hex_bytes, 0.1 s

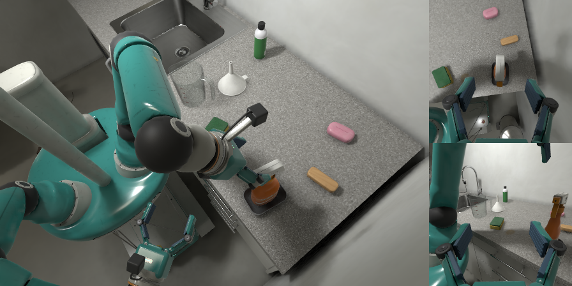R -155 565 144, 30 0 95, 95 0 -30, 90. L 28 461 213, 51 82 26, 45 0 -89, 80. Camera 788, -9 87 49, 99 10 0

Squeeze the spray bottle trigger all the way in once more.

80080080080080080010A80A8028088008008002B6
